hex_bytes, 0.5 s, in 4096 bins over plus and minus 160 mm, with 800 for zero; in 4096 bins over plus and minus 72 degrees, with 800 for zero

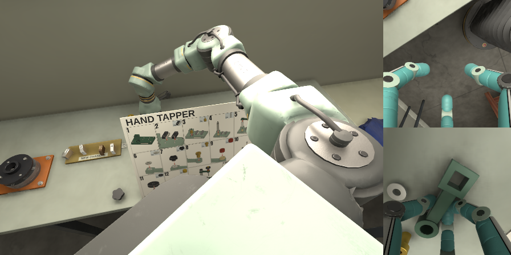R -166 638 490, 0 100 0, 16 0 -99, 10, tips 0 -26 146, 5 4 146, -5 4 146. L -447 333 -5, 0 100 0, 98 0 19, 59, tips 0 37 146, 32 -18 147, -33 -19 147. Base. Head -42 54. Camera 652, 0 81 59, 100 0 0

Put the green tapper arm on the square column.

A5C84A619801804988E788008008008008008008008008008047FE80180080080095D800800800800800800800800800800800800800800
